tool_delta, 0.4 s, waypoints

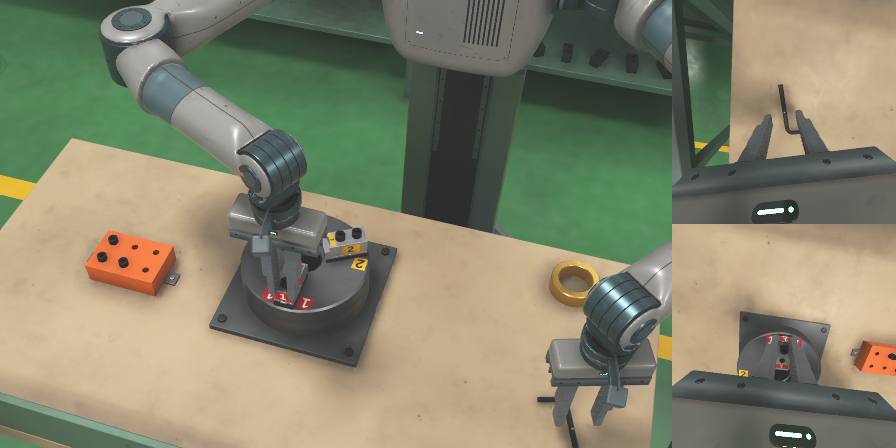R -86 1006 774, 0 100 1, -95 0 30, 20. L 342 1093 606, 0 100 0, -100 0 -2, 44. Base. Camera 1137, -1 75 67, 100 1 0

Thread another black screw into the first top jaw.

R478514499500501500499 L499499499500500500500 B500500500
